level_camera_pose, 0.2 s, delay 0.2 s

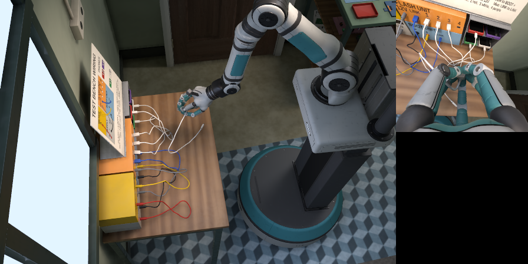R -73 1374 904, -77 64 -4, 36 48 80, 7, tips 0 -10 145, 11 -5 146, 8 12 146, -6 8 146, -14 -5 146. Base. Camera 2360, 0 87 50, 100 0 0
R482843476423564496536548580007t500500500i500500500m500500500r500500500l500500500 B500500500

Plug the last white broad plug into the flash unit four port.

R461854470409531474509579561000t500511493i484506489m489484488r510486489l517506490
